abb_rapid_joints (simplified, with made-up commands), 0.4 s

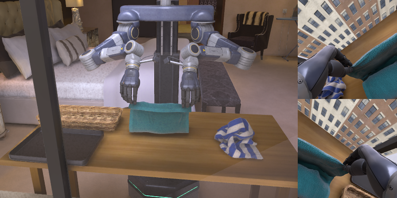R joints 29 69 -76 95 36 -84 56, 563 -84 178, 3 0 -100, 100 2 3, 0, tips 15 40 125, 19 53 126, 3 50 126, -13 47 122, -28 49 109. L joints 40 73 -83 100 41 -79 59, 552 137 169, 3 0 -100, -100 -3 -3, 0, tips 15 -37 126, 22 -51 126, 5 -52 126, -13 -47 121, -27 -49 110. Torso joints 570. Base. Camera 1648 150 617, -92 -14 -36, -15 99 -1
T_ROB_R: MoveAbsJ [28.9,68.8,-75.6,94.9,36.2,-83.8,56.4], v10, fine, tool0;
T_ROB_R: g_MoveTo 0.0;
T_ROB_R: Set_thumb [15.4,39.7,125.2];
T_ROB_R: Set_index [19.4,53.4,126.4];
T_ROB_R: Set_middle [3.5,50.1,125.5];
T_ROB_R: Set_ring [-12.6,47.0,121.7];
T_ROB_R: Set_little [-27.6,49.3,109.1];
T_ROB_L: MoveAbsJ [39.9,72.6,-82.9,99.9,40.7,-79.1,59.5], v10, fine, tool0;
T_ROB_L: g_MoveTo 0.0;
T_ROB_L: Set_thumb [15.5,-36.7,125.7];
T_ROB_L: Set_index [21.8,-51.4,125.9];
T_ROB_L: Set_middle [4.8,-51.8,125.5];
T_ROB_L: Set_ring [-12.8,-46.9,121.2];
T_ROB_L: Set_little [-27.1,-49.0,109.6];
Set_torso [570.1];
Set_base [0.0,0.0,0.0];

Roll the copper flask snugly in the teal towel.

T_ROB_R: MoveAbsJ [34.5,64.3,-81.2,114.0,28.5,-92.8,66.1], v200, fine, tool0;
T_ROB_R: Set_thumb [18.5,71.3,110.5];
T_ROB_R: Set_index [19.8,34.7,119.0];
T_ROB_R: Set_middle [4.6,41.5,121.0];
T_ROB_R: Set_ring [-12.6,46.4,121.7];
T_ROB_R: Set_little [-28.0,49.7,109.1];
T_ROB_L: MoveAbsJ [47.2,69.1,-88.6,118.1,32.8,-84.4,67.6], v200, fine, tool0;
T_ROB_L: Set_thumb [18.9,-70.7,109.9];
T_ROB_L: Set_index [19.0,-32.8,118.1];
T_ROB_L: Set_middle [4.9,-42.9,121.0];
T_ROB_L: Set_ring [-12.7,-47.6,121.1];
T_ROB_L: Set_little [-27.0,-49.0,109.6];
